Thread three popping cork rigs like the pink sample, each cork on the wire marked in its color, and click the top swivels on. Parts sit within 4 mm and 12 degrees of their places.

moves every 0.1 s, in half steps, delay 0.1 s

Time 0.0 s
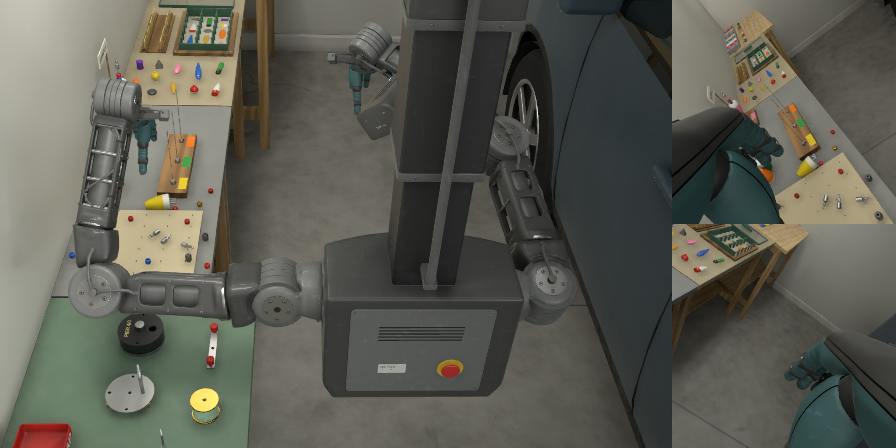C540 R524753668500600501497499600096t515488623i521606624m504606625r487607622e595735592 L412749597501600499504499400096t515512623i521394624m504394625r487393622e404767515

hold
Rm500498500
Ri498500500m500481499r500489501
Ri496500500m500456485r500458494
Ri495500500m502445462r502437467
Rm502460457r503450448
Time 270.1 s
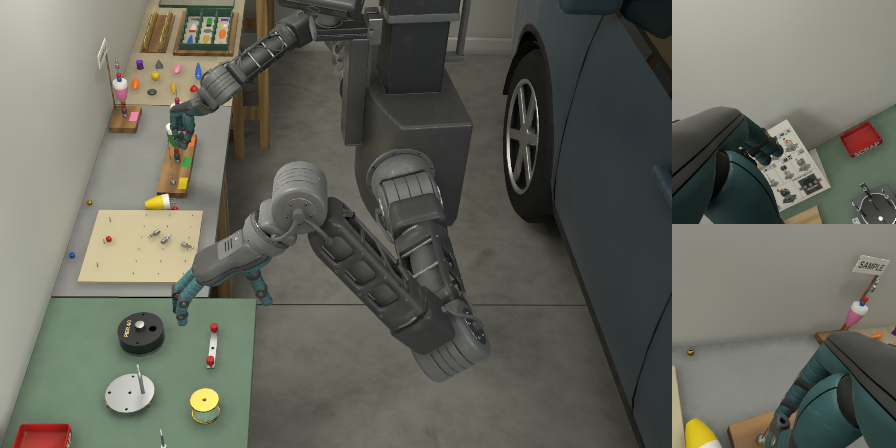C540 R412798683484597482426500567003t514533625i516558626m507545562r490542556e505733736 L470709452500600501599499516096t515512623i521394624m504394625r487393622e553727453

R475466549
R475480521
R482492499
R491498494
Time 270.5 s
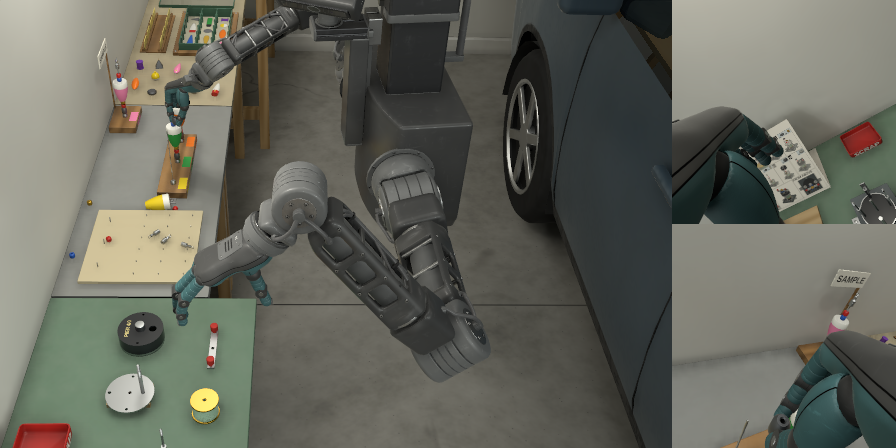C540 R408790694483597482427500568003t514533625i516558626m507545562r490542556e508725737 L470709452500600501599499516096t515512623i521394624m504394625r487393622e553727453

R495500497
hold
hold
R495500495
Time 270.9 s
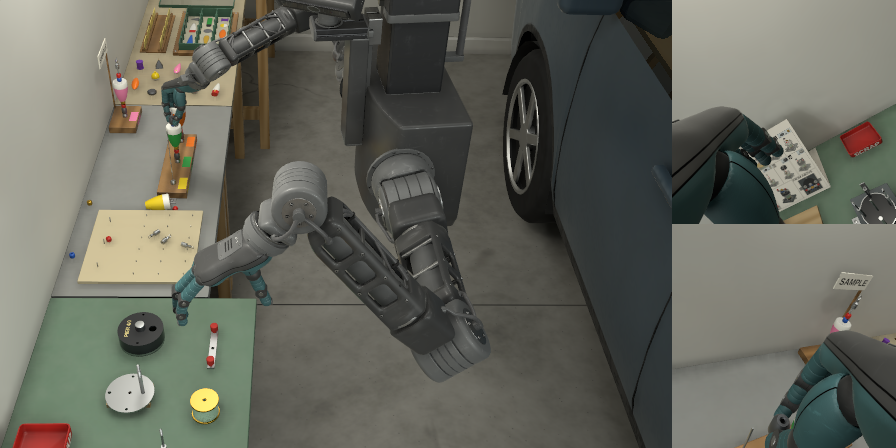C540 R406790693483597483427500568003t514533625i516558626m507545562r490542556e507727736 L470709452501600501599499516096t515512623i521394624m504394625r487393622e553727453

R490502490
R485506484t503515496r500501500
R483510483
R488510488
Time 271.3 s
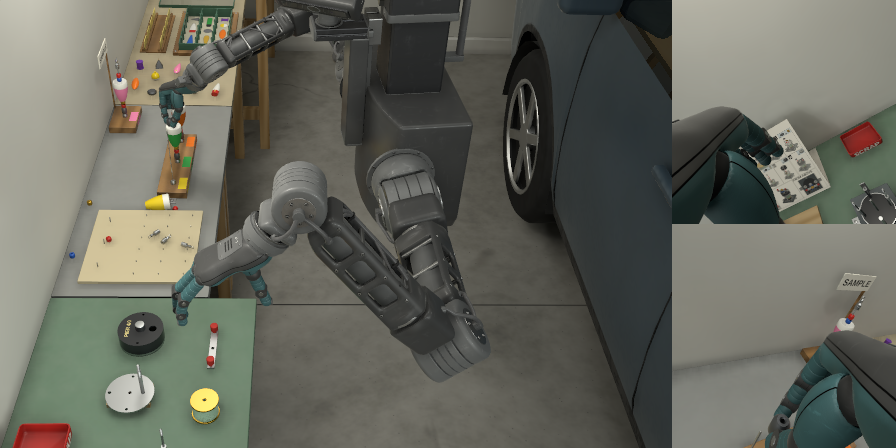C540 R404791692484597483427500568003t514533625i516558626m507545562r490543556e505731736 L470709452501600501599499516096t515512623i521394624m504394625r487393622e553727453

R493510495
R498510498
R500512500
R502514500
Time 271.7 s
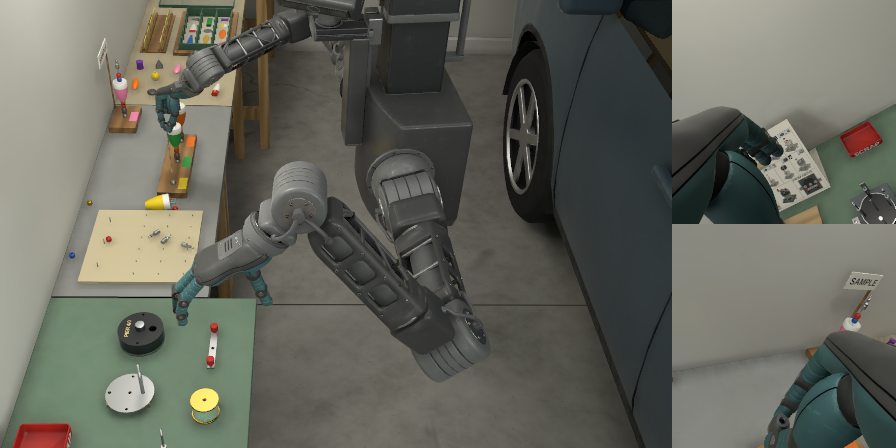C540 R403793690483597483427500568003t515533625i516558626m507545562r490543556e503735735 L470709452501600501599499516096t515512623i521394624m504394625r487393622e553727453

R502514500
R500510500
hold
hold
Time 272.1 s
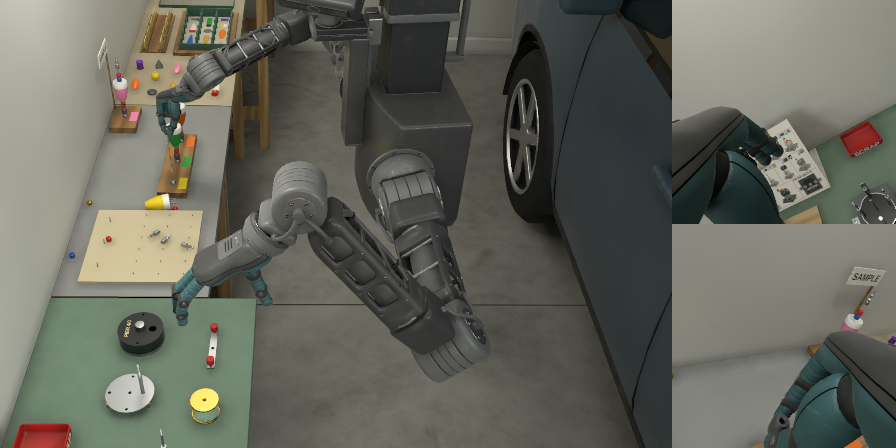C540 R403796690483597483427500568003t515533625i516558626m507545562r490543556e503736735 L470709452501600501599499516096t515512623i521394624m504394625r487393622e553727453

hold
R500512500
R500528500
R500556500
R500580500
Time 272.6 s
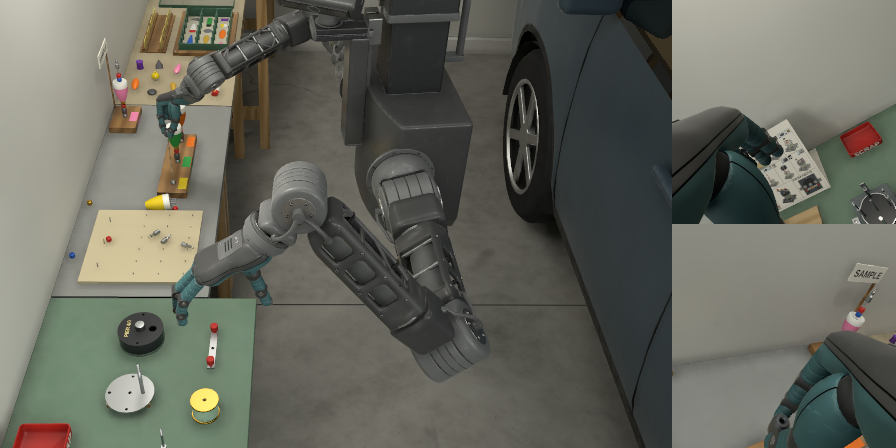C540 R403798690483597482427500568003t515533625i516558626m507545562r490543556e502737735 L470709452501600501599499516096t515512623i521394624m504394625r487393622e553727453

R502594500
R502594500
R500594500e489542486
R500590500
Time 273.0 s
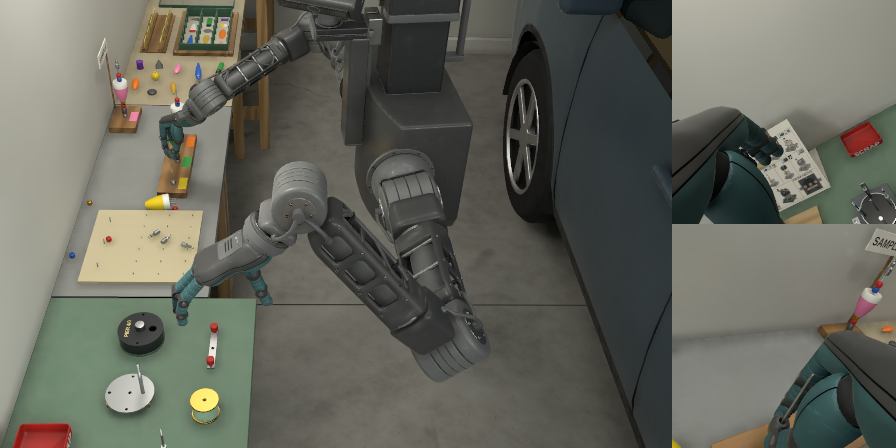C540 R403816690484597482427500568003t515533625i516557626m507545562r490543556e501745733 L470709451501600501599499516096t515512623i521394624m504394625r487393622e553727453

R500572500
R502556500
R500534500
R500520500
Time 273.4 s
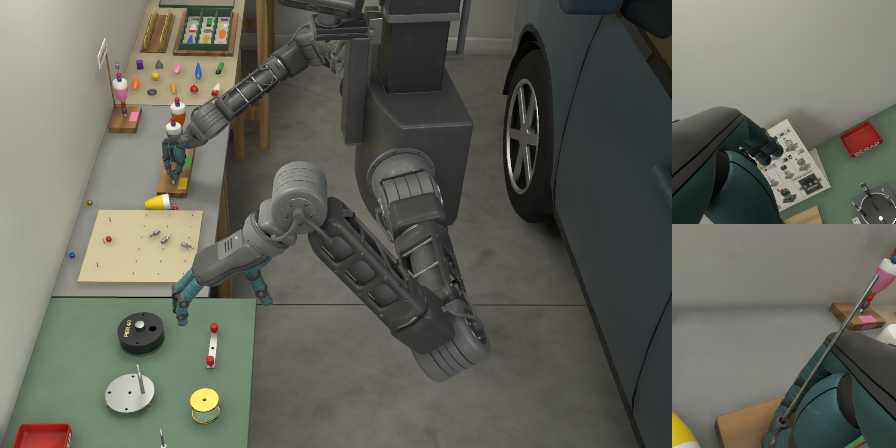C540 R403832690484597482427500568003t515533625i516557626m507545562r490543556e500753730 L470709451501600501599499516096t515512623i521394624m504394625r487393622e553727453

hold
hold
hold
R500500500
hold
hold
hold
R500500500
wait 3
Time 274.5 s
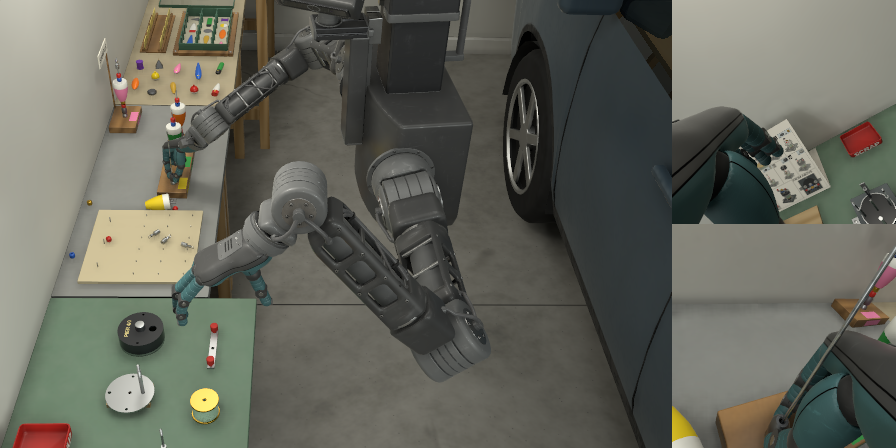C540 R403834690483597483427500568003t515533625i516557626m507545562r490543556e499754729 L470709452501600501599499516096t515512623i521394624m504394625r487393622e553727453

Rt501511497i502490497
Rt500503499i500497499
Rt500499500i500501500
Rt500497500i499503500
Rt500495500i499505500m500500501
Rt500493499i499509499m500500502r500498504
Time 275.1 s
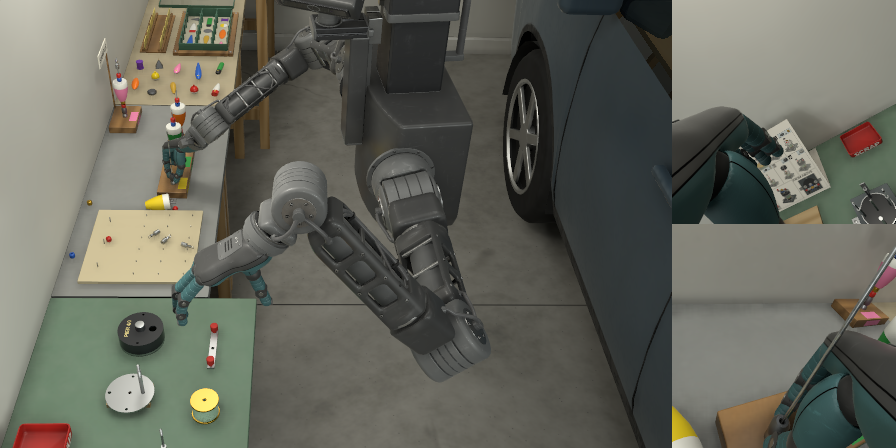C540 R403834690483597483427500568007t515530625i516560626m507545562r490543556e499754729 L470709452501600501599499516096t515512623i521394624m504394625r487393622e553727453

Rt500496499i499506499m500499507r500497506
Rt500500499i500503500m500497506r500497507
Rm499499507r500499506
Rm499500505
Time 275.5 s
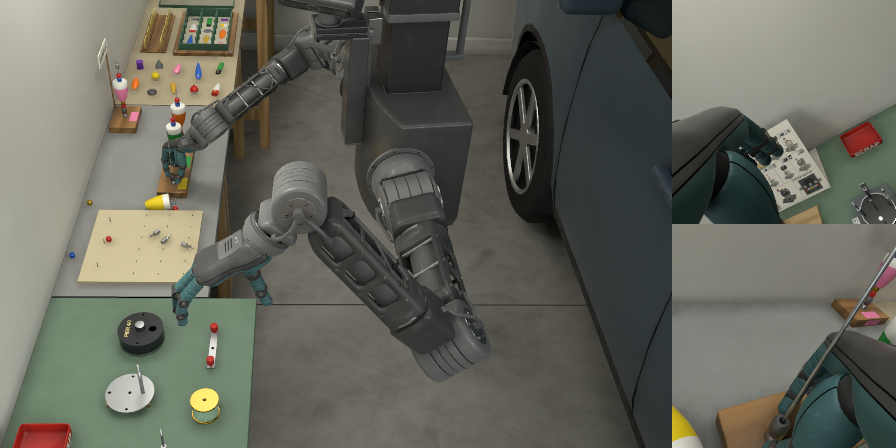C540 R403834690483597483427500568014t515526624i515567625m507543569r490540563e499754729 L470709452501600501599499516096t515512623i521394624m504394625r487393622e553727453

hold
Rr500500501
Rm500501502
Rt500501500i500498500
R505502503i500499500
R512500508
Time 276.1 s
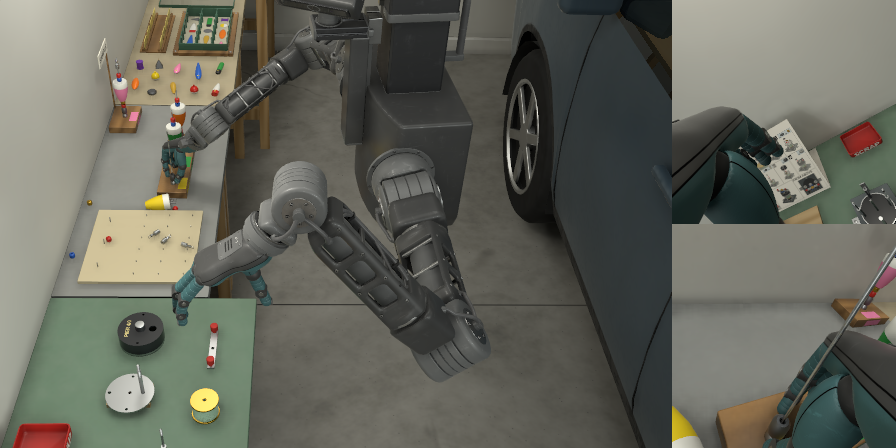C540 R403834690483597483427500568013t515527624i515566626m506544574r490540566e499754729 L470709452501600501599499516096t515512623i521394624m504394625r487393622e553727453

R525494512
R538482505500502500500
R549470477504510497500
R544462443505518495500
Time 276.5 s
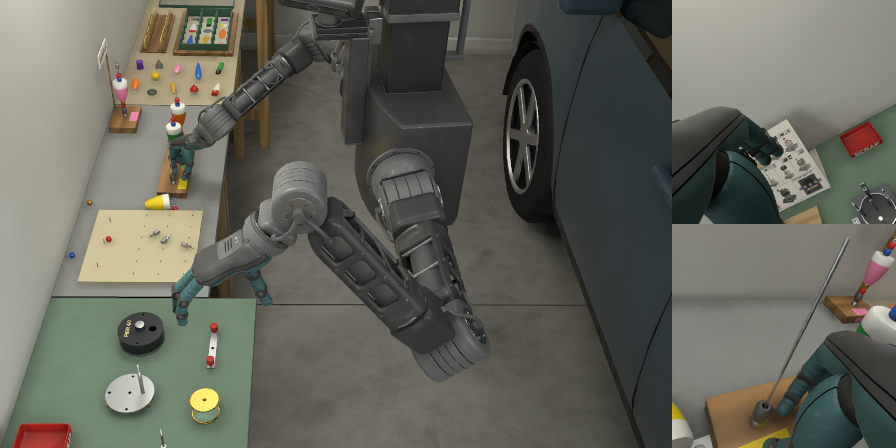C540 R409832691483597483428500569012t515528624i515566626m506544574r490540566e502749732 L470709452500600501599499516096t515512623i521394624m504394625r487393622e553727453

R513468416505524493500
R477478407504526491500
R450486404504524491500
R438490408507522493500e415588404
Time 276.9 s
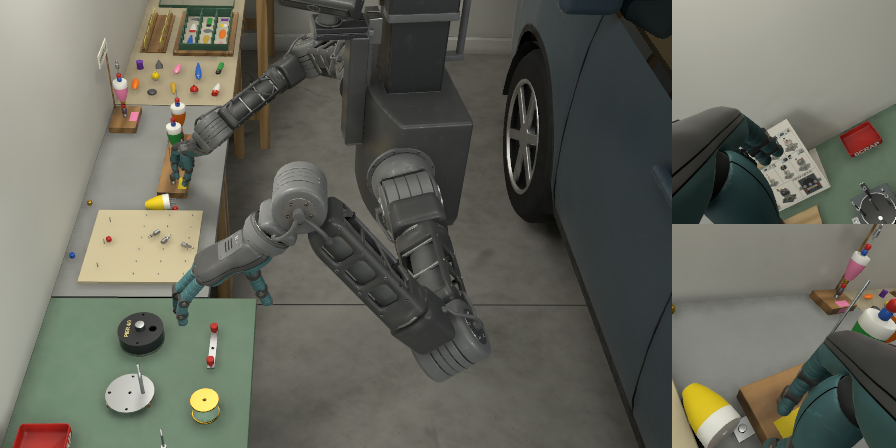C540 R410826675486598489440500580012t515528624i515566626m506544574r490540566e497759726 L470709452501600501599499516096t515512623i521394624m504394625r487393622e553727453

R435496412505516495500e417564402
R433498415504510497500e426544406
R434502417
R432506419
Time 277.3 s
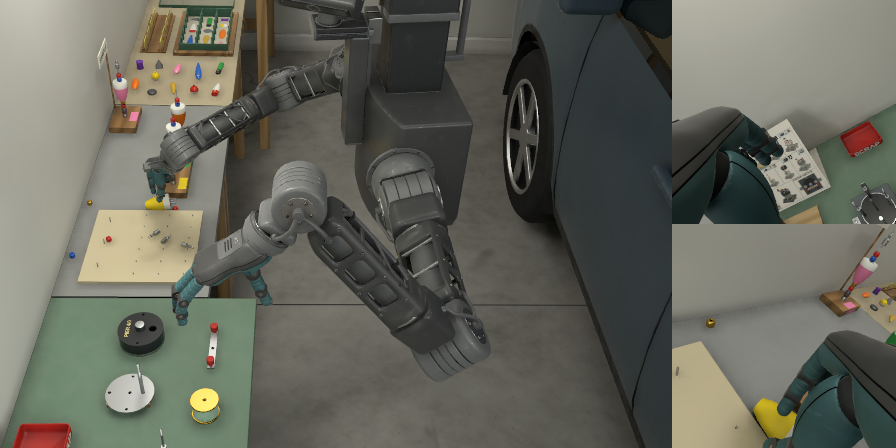C540 R396825657488599493449500586012t515528624i515566626m506544574r490540566e480774706 L470709452501600500599499516096t515512623i521394624m504394625r487393622e553727453

R430512421
R432518427
R442522442
R457524457
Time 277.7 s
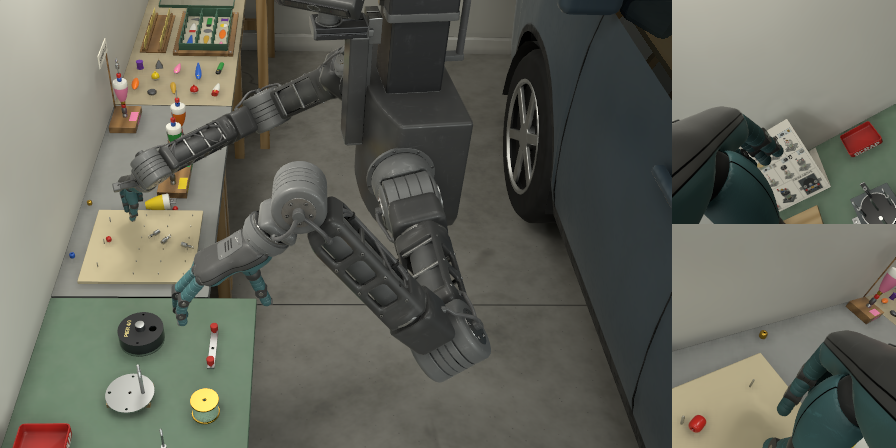C540 R382828641489599494449500586012t515528624i515566626m506544574r490540566e469777687 L470709451501600501599499516096t515512623i521394624m504394625r487393622e553727453

R475524476
R486518488
R493510497
hold
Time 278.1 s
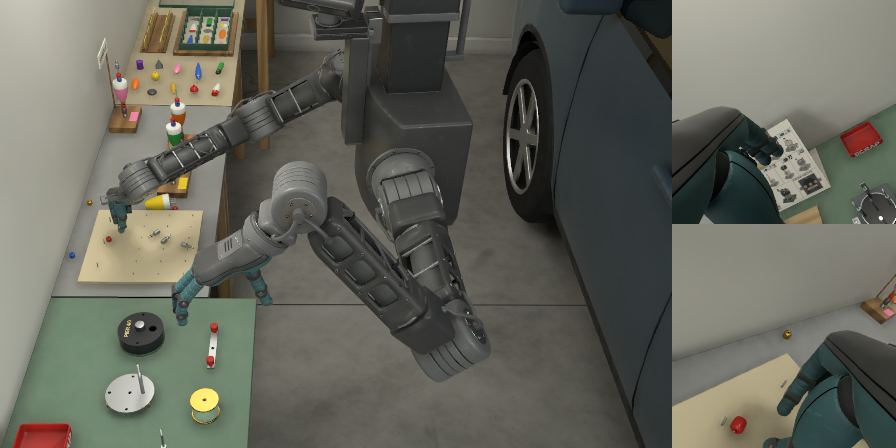C540 R377832636488599494449499586012t515528624i515566626m506544574r490540566e465778677 L470709452501600501599499516096t515512623i521394624m504394625r487393622e553727453

hold
hold
R493504495
R484510491500502500500
R475518484498504500500
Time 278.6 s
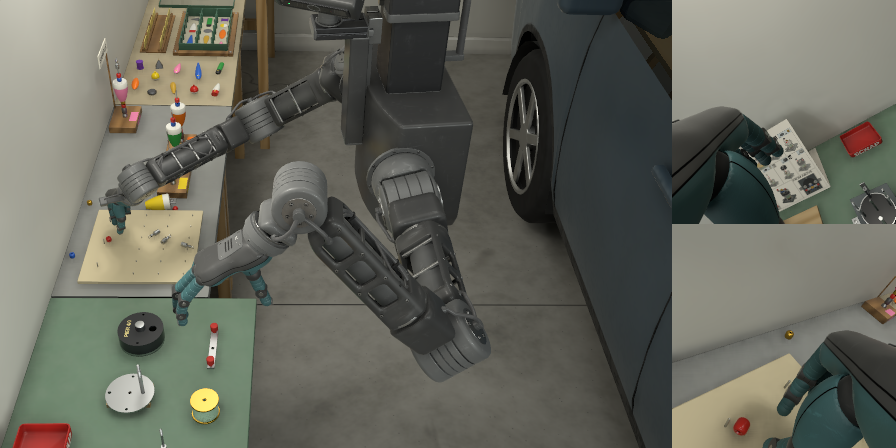C540 R376832635488599494449499586012t515528624i515566626m506544574r490540566e465778677 L470709452501600501599499516096t515512623i521394624m504394625r487393622e553727453

R472526483498506500500
R479526488
R489522494500504500500
R496516499
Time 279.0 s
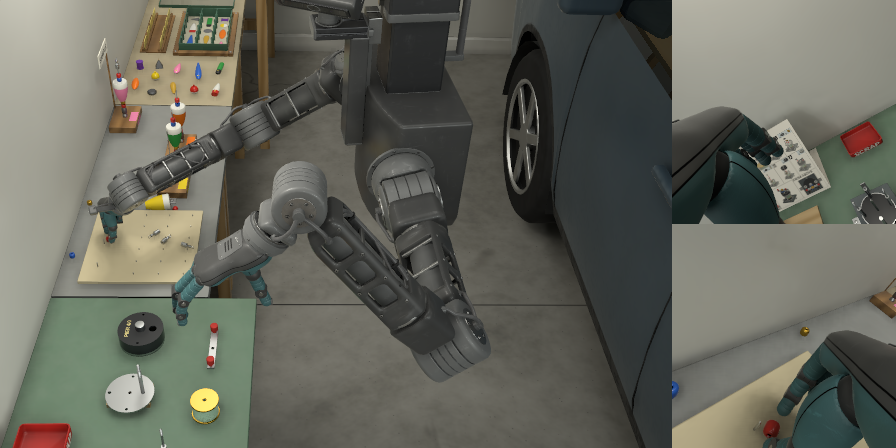C540 R371837632488599493452500588012t515528624i515566626m506544574r490540566e462777669 L470709451501600501599499516096t515512623i521394624m504394625r487393622e553727453

R498510500
Re496496503
hold
hold
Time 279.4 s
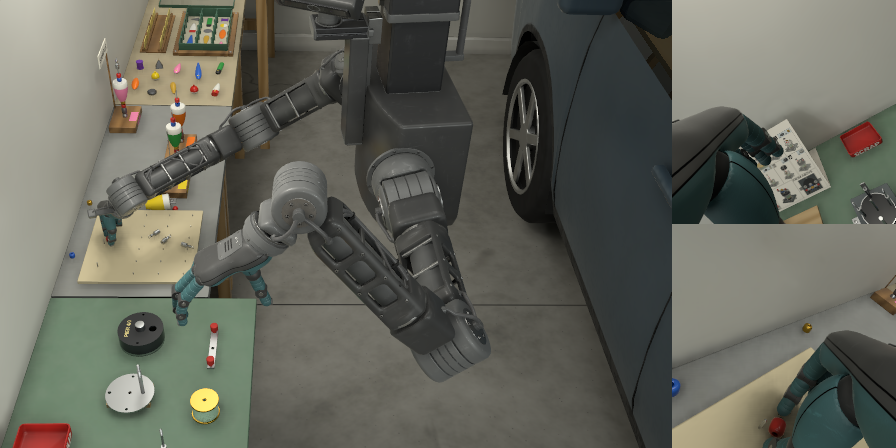C540 R371839632488599493453500588012t515528624i515566626m506544574r490540566e462777667 L470709452501600501599499516096t515512623i521394624m504394625r487393622e553727453

hold
Rt500504500i500495500
hold
Rt500504500i500494500
Rt500504500i501494500
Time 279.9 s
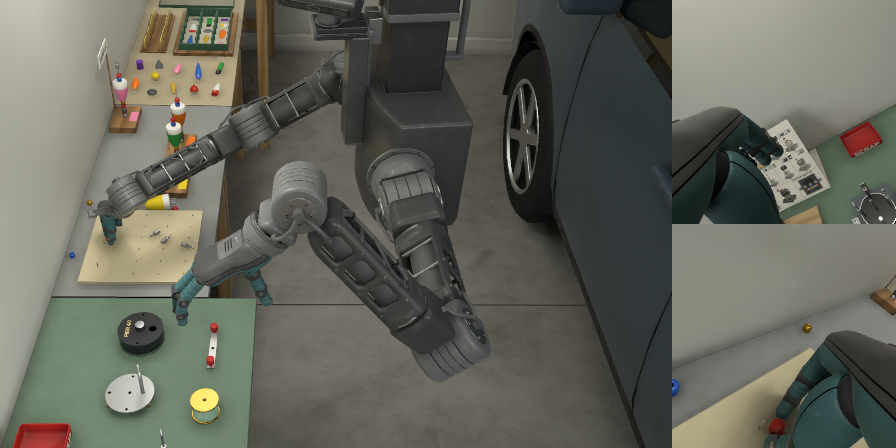C540 R371839633488599493453500588007t515531624i515562626m506544574r490540566e462777667 L470709452500600501599499516096t515512623i521394624m504394625r487393622e553727453

Rt500504500i501493500
Rt500504500i501493499
R502502498t500501500i500495499
Rt500503499i500495498m500500498r500500498
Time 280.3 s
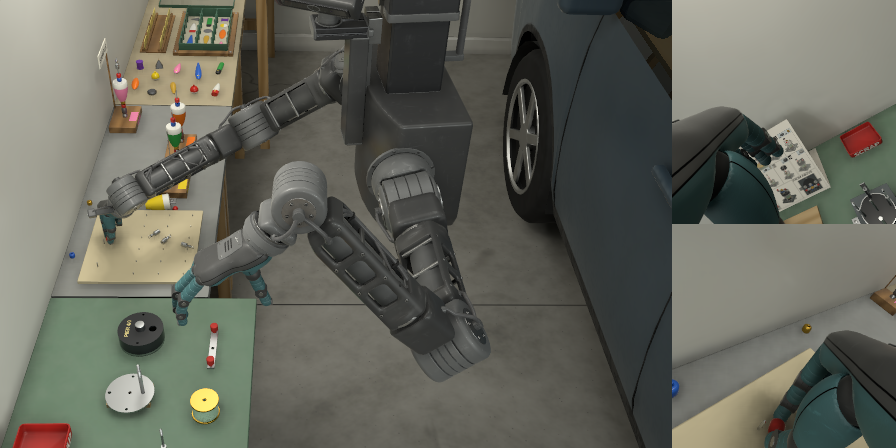C540 R371839633488599493453500588003t515533625i516558626m506544574r490540566e462777667 L470709452500600501599499516096t515512623i521394624m504394625r487393622e553727453

Rt501506498i501494498m500500497r500500497
Rm500500497
Rm500500497r500501498
hold
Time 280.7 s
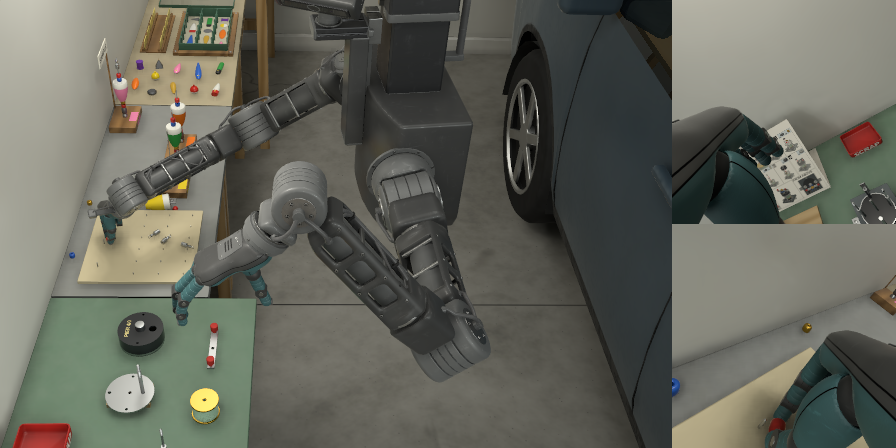C540 R371839632488599493453500588002t515534624i516557626m506544571r490540563e462777667 L470709452500600501599499516096t515512623i521394624m504394625r487393622e553727453

hold
R500496500500502500500
R502492500500506500500
R506484501500516500500
R514482501500526500500
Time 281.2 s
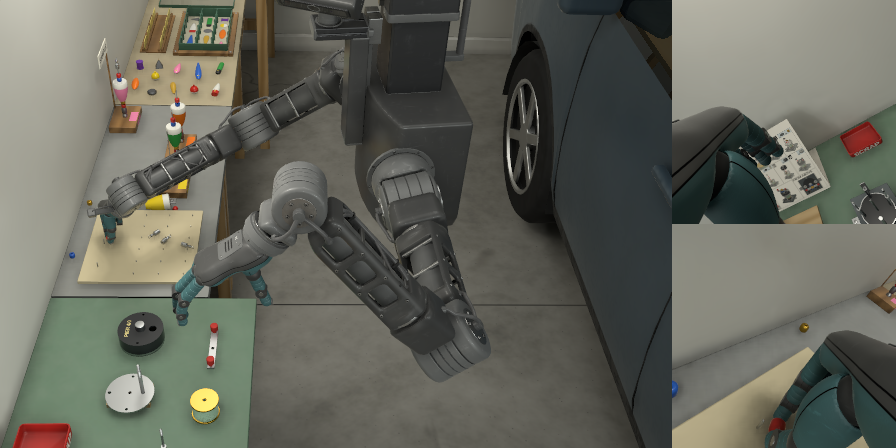C540 R371838632487599494456500590002t515534624i516557626m506544570r490541562e462777667 L470709452501600501599499516096t515512623i521394624m504394625r487393622e553727453

R523486502500530500500
R529496505500532500500
R532502506500532500500
R532502506500532500500
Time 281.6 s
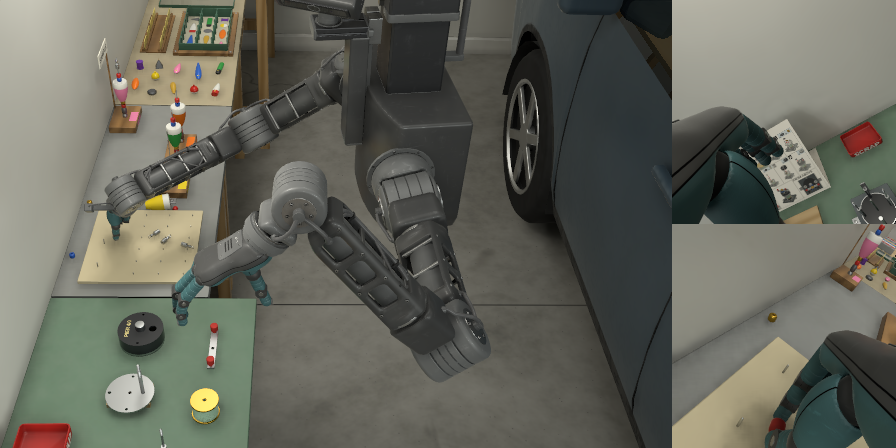C540 R376836633486599496476500597002t515534624i516557626m506544570r490541562e462777665 L470709451501600501599499516096t515512623i521394624m504394625r487393622e553727453

R527506503500532498500
R523512504502530498500
R514514501502522500500
R508512501500514500500
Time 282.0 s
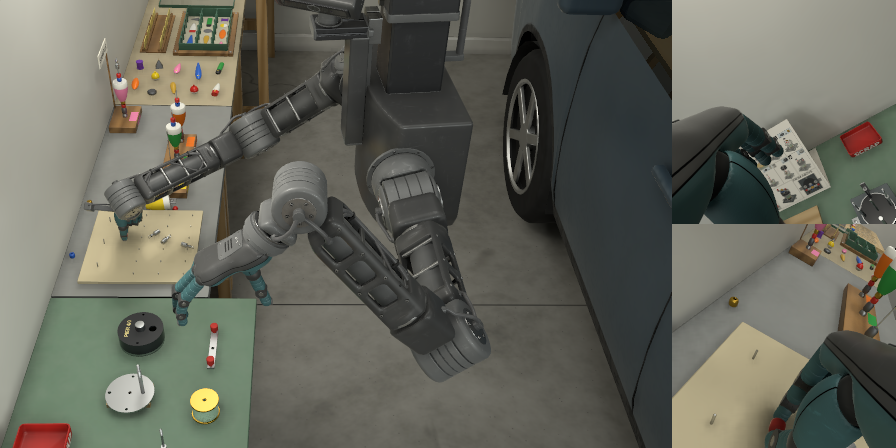C540 R382838634486599499498500600002t515534624i516557626m506544570r490541562e463779662 L470709451500600501599499516096t515512623i521394624m504394625r487393622e553727453

R502508502500508500500
R498504500500504500500
hold
hold
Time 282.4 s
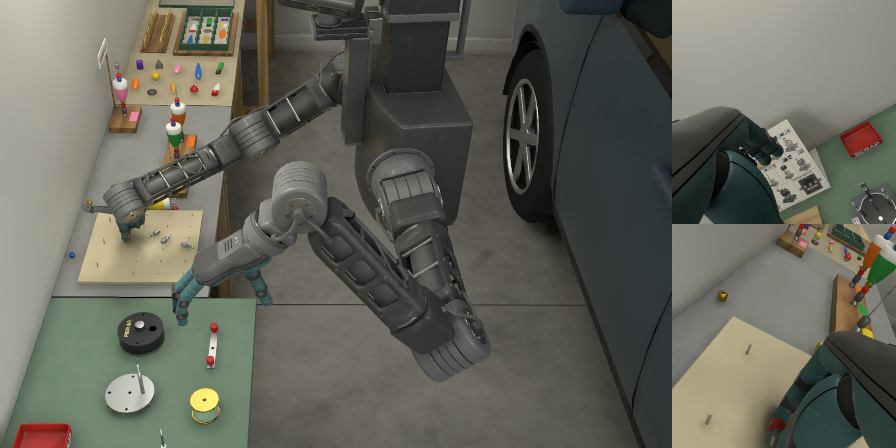C540 R382839635486599500503500600002t515534624i516557626m506544570r490541562e463779659 L470709452501600501599499516096t515512623i521394624m504394625r487393622e553727453

hold
Rt500503499i500496499r500500499
Rt500501500i500499500r500500499
Rt500499500i500501500r500500501
Rt500497500i500503500r500500501
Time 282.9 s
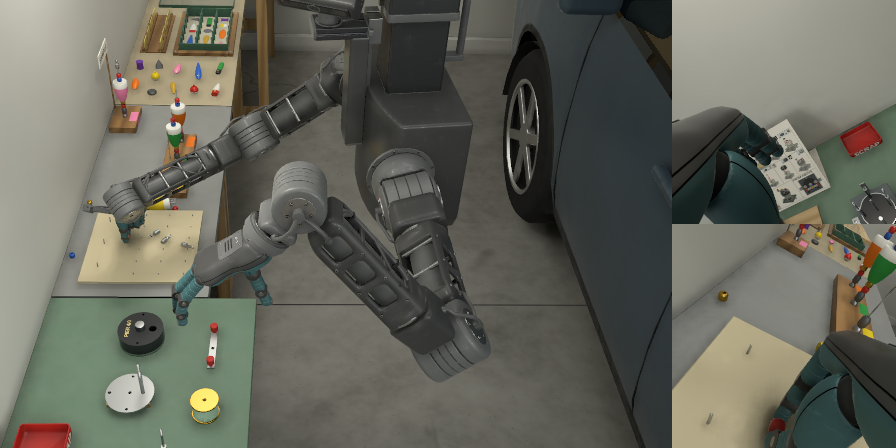C540 R382839634486599500503500600002t515533624i516558626m506544570r490541561e463779659 L470709452501600501599499516096t515512623i521394624m504394625r487393622e553727453

Rt500495500i499505500
Rt500492500i499511499m500500502r500500502
Rt500496500i499508499r500499503
Rt500498500m500499503
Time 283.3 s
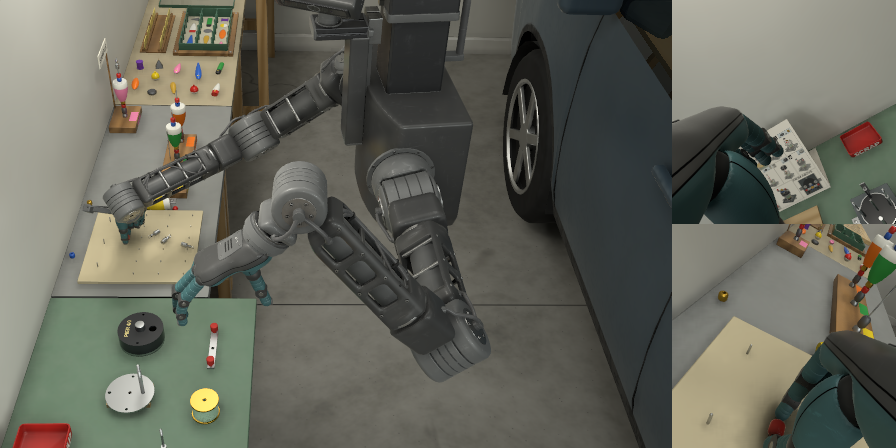C540 R382839634486599500503500600010t515528624i515563626m506544570r490541563e463779659 L470709452501600501599499516096t515512623i521394624m504394625r487393622e553727453

Ri500501500m500500502
Rm500500502r500500501
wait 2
R500496500t500503500i500498500
R498490500502496498500t500504499i500497499m500500498r500500498
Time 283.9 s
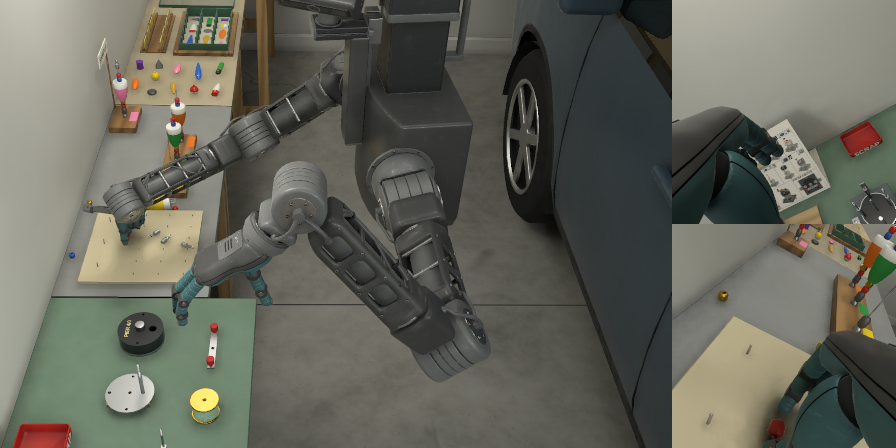C540 R382839634486599500503500600015t515526624i515568625m506544574r490540566e463779659 L470709452501600501599499516096t515512623i521394624m504394625r487393622e553727453

R498482500502490498500t500502500i500498500m500500501r499500500
R498478500503484495500t500503499i500497499m500500499r500500499
R498478500505476493500t500501500i500500501m500500501r500500501
R496474501507468493500t500502500i500498500m500500499r500500499e493488528
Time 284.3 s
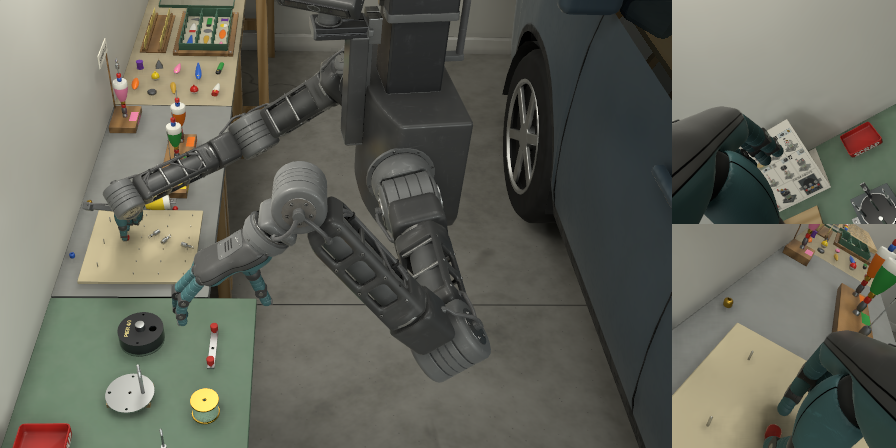C540 R382836634488599500497499600010t515529624i515566625m506543574r490540565e462779661 L470709452500600501599499516096t515512623i521394624m504394625r487393622e553727453

R496474499506462491500m500500498r500500498
R496474501508462490500t500498501i499500500m500500501r500500501
R498474498506462491500
R499474496506462491500t500498500i500501500
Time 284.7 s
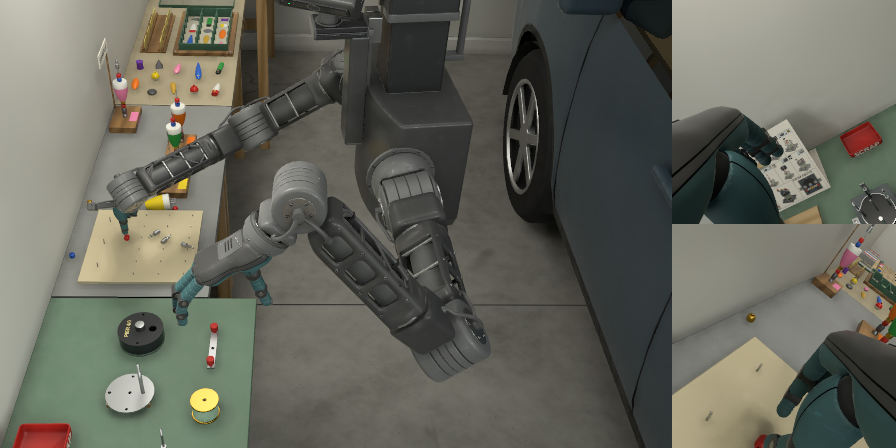C540 R381831635494600504472495596009t515530624i515564625m506543572r490540564e462777667 L470709452500600501599499516096t515512623i521394624m504394625r487393622e553727453

R499476496506462491500
R501476496508464490500
R504476497508464490500
R503476504506462491500
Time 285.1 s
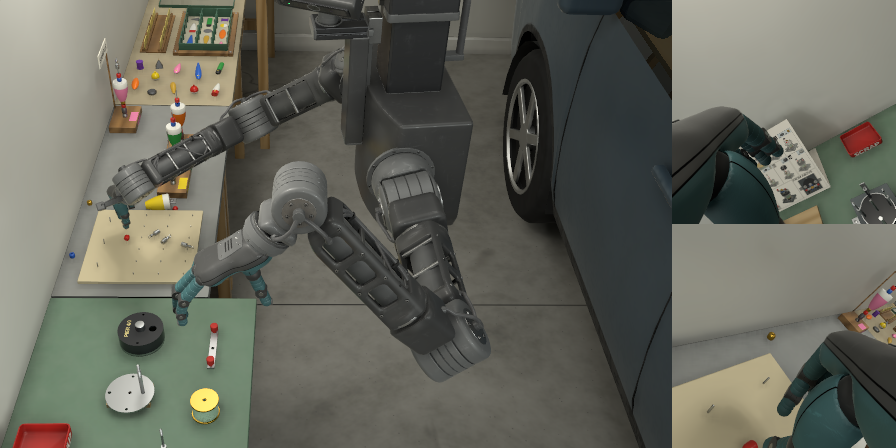C540 R382825634499600508447493584011t515529624i515565625m506543574r490540566e461775673 L470709452500600501599499516096t515512623i521394624m504394625r487393622e553727453

R502484512506462491500
R504492520506462491500e502484544
R503504518508464490500
R501512516506464491500
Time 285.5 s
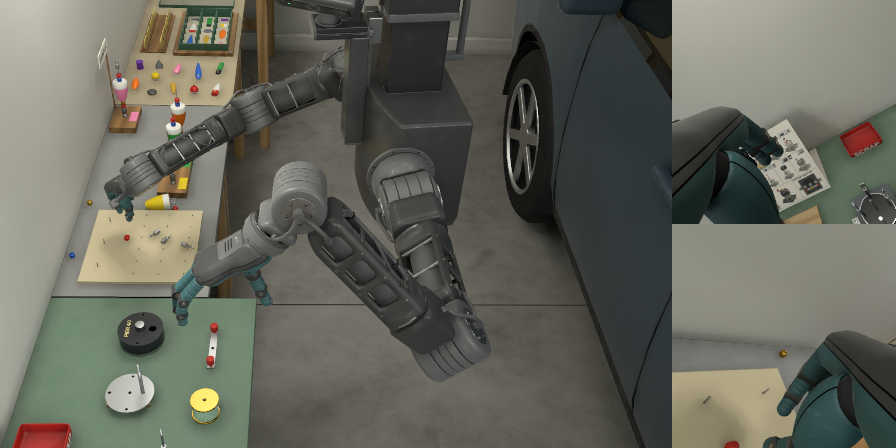C540 R382822636503599514425493566011t515528624i515565625m506543574r490540566e462772681 L470709452500600501599499516096t515512623i521394624m504394625r487393622e553727453

R500522510506462491500
R501524504506462491500
R500526500508462490500
R497524496506464491500
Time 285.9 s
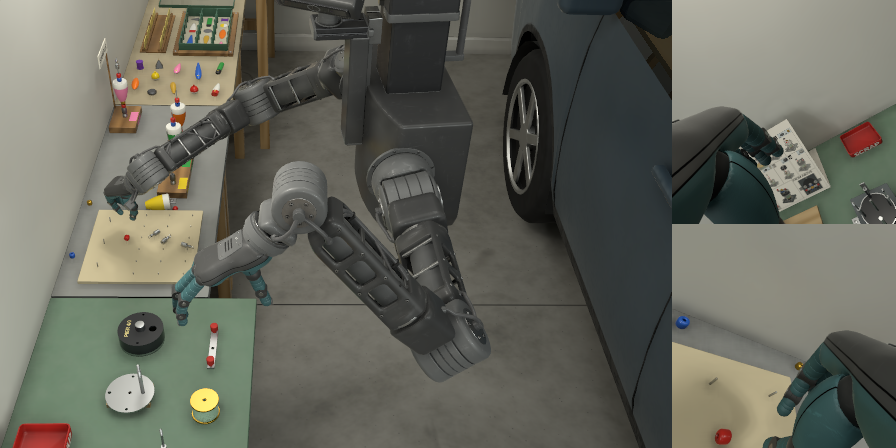C540 R383826639505598520410495543011t515528624i515565625m506543574r490540566e463771687 L470709452501600501599499516096t515512623i521394624m504394625r487393622e553727453

R499522494505470493500
R499518494503476493500
R499516494503484495500
R499512496502490498500
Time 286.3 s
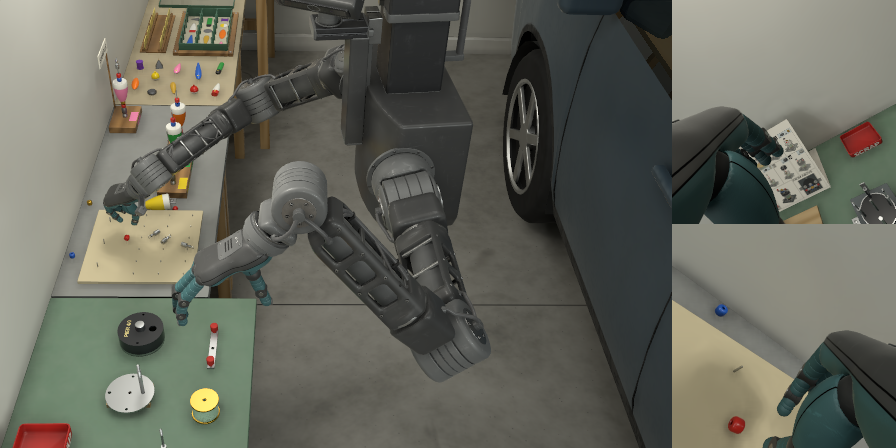C540 R382830638505596526402500522011t515528624i515565625m506543574r490540566e464771688 L470709452501600501599499516096t515512623i521394624m504394625r487393622e553727453

R499506496
R500502498500498500500
hold
hold
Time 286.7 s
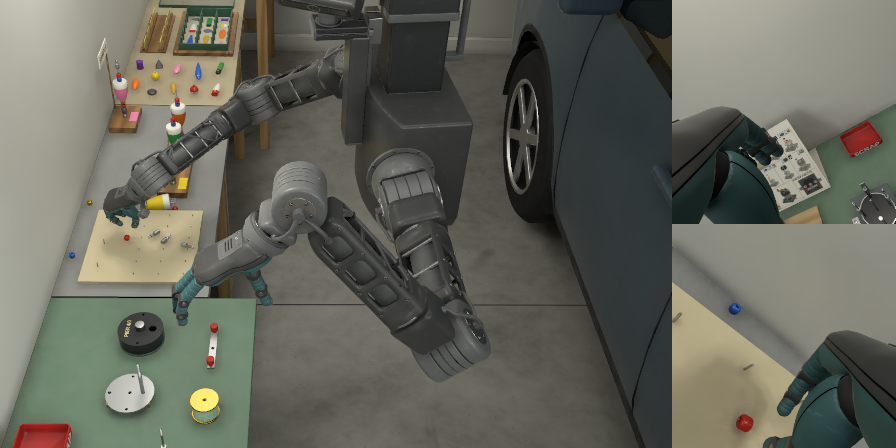C540 R382832637505596527401500517011t515528624i515565625m506543574r490540566e464771688 L470709452501600501599499516096t515512623i521394624m504394625r487393622e553727453

hold
R499506496
R498514490500498500500
R499524486500496500500
R499528484500494500500
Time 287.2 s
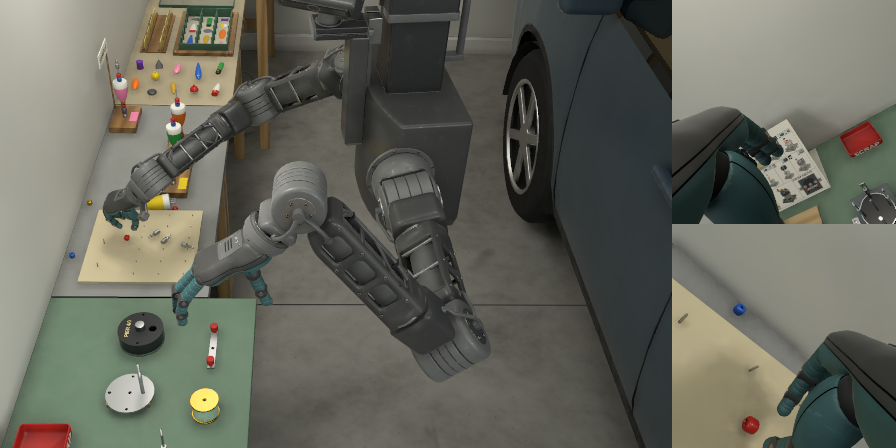C540 R382834636505596527401500516011t515528624i515565625m506543574r490540566e464771687 L470709452501600501599499516096t515512623i521394624m504394625r487393622e553727453

R498528490500494500500e496502491
R499522494
R500512498500498502500
R502506498
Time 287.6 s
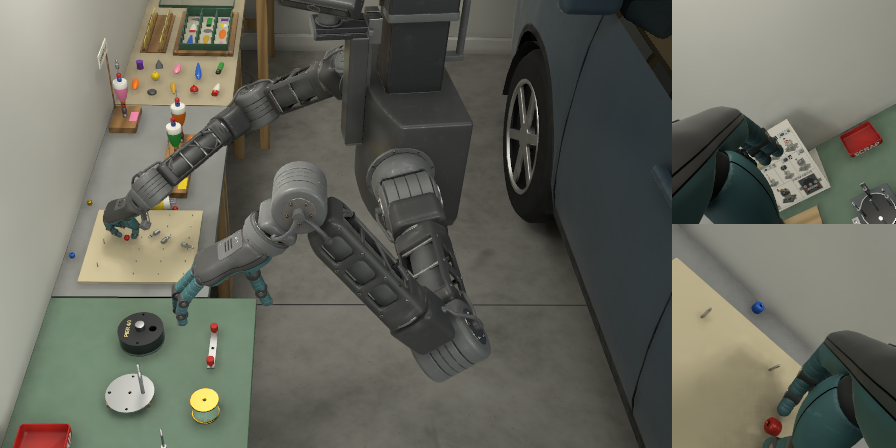C540 R382839634504596527401500513011t515528624i515565625m506543574r490540566e464772685 L470709452501600501599499516096t515512623i521394624m504394625r487393622e553727453

R500504500
hold
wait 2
Rt500505500i500497500
hold
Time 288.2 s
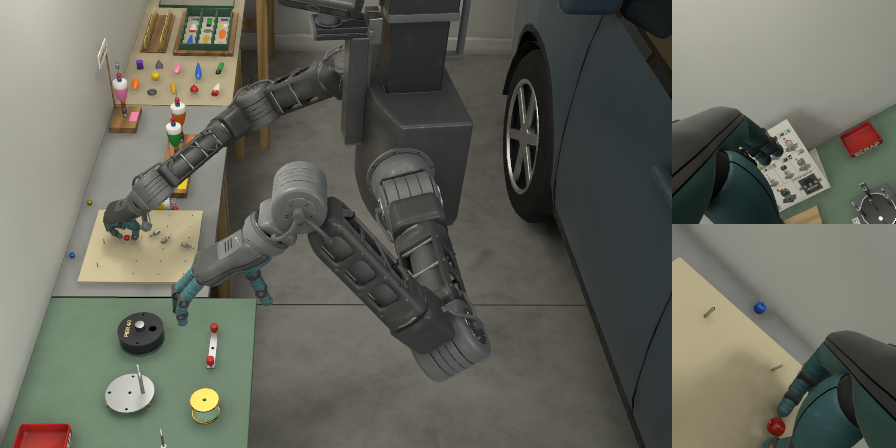C540 R382839634503596527401500513011t515528624i515565625m506543574r490540566e464773685 L470709452501600501599499516096t515512623i521394624m504394625r487393622e553727453

Rt500506500i500496500
Rt500505500i500495500
Rt500505500
Rt500505500i501494500
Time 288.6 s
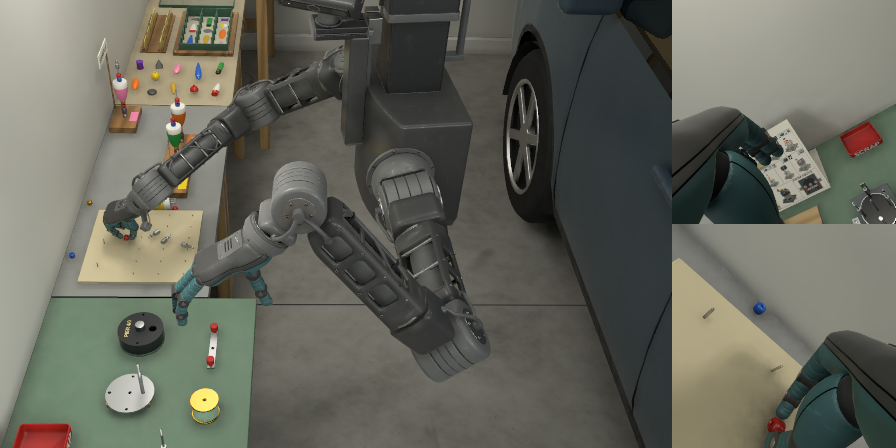C540 R381839634503596527401500513004t515534625i515562626m506543574r490540566e464773685 L470709452500600501599499516096t515512623i521394624m504394625r487393622e553727453

Rt500503500i501493500
Rt501503499i501495499
Ri501495498m500500498r500500498
Rt501504499m500500497r500500497
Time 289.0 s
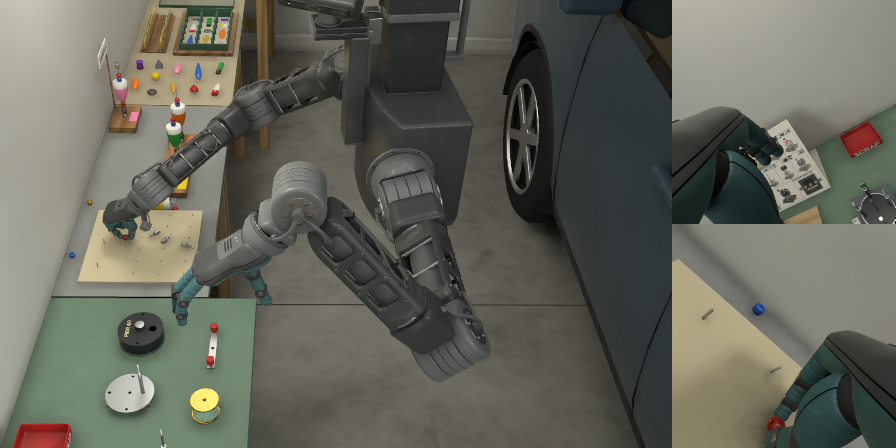C540 R381839634503596527401499513001t515536625i515561627m506543574r490540566e464773685 L470709452500600501599499516096t515512623i521394624m504394625r487393622e553727453

Rm500500497r500500497
Rm500500497r500501498
hold
hold
Rt500507497i501492497m500500499r500500499e506510497
